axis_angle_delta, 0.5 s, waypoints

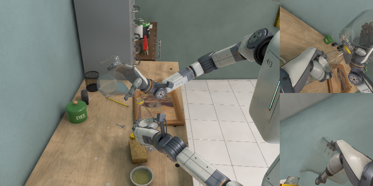R 563 -160 306, 63 77 8, 36 -39 85, 96, tips 15 -22 119, 21 109 122, 4 106 125, -12 105 122, -28 106 101. L 460 -101 165, -6 -98 -19, -96 0 28, 36, tips 15 -17 123, 21 -68 125, 4 -66 125, -12 -70 122, -28 -83 109. Camera 442 612 755, 5 -84 -54, -100 -5 -1

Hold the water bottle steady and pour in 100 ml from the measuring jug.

right position: -0.4 0.3 0.3; rotation: -0.62 -0.67 0.40 3.8; thumb: -0.5 1.7 0.4; index: 0.0 -1.7 0.5; middle: 0.1 -1.5 0.1; ring: 0.1 -1.0 0.2; little: 0.0 0.0 0.0
left position: 0.0 0.0 0.1; rotation: 0.97 0.23 -0.01 0.1; gripper: 2.1; thumb: 0.1 -2.1 -0.4; index: 0.0 1.1 -0.2; middle: 0.1 0.9 -0.3; ring: 0.0 0.5 -0.1
